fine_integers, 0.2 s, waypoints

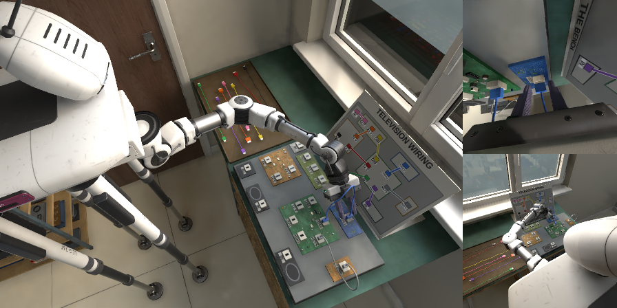R 775 -372 65, 0 -69 -72, 100 -1 0, 33. Base. Camera 377 -591 1006, 11 54 -83, 93 -36 -11
77455,-37216,6486,17848,17659,-7107,3296,0,0,0

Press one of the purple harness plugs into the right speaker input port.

77445,-36693,7135,17848,17662,-7109,3296,0,-3,-2
